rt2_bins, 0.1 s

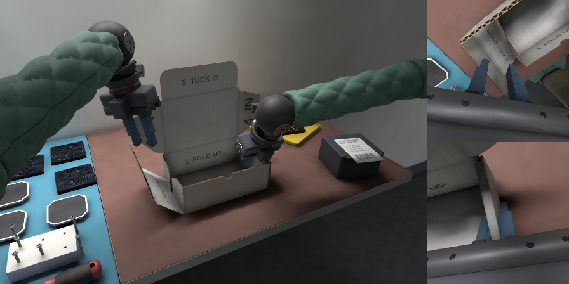R 815 113 845, 46 0 -89, 0 -100 0, 9. L 808 391 984, -7 -18 -98, -71 -68 18, 30. Base. Camera 218 493 1317, 79 -36 -50, -42 -91 0

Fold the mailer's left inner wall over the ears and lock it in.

0 128 128 128 128 128 128 255 131 139 128 124 133 151 185 128 128 128
